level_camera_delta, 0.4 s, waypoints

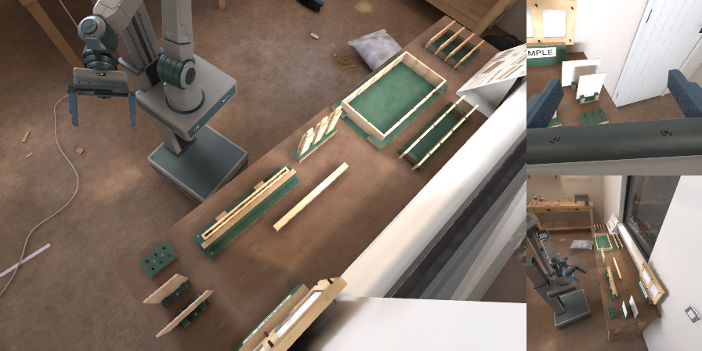R -348 577 379, 17 24 -96, -91 -33 -24, 110. Base. Camera 1041, 5 92 39, 100 -5 0

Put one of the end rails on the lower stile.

R605603448537460516500 B500500500
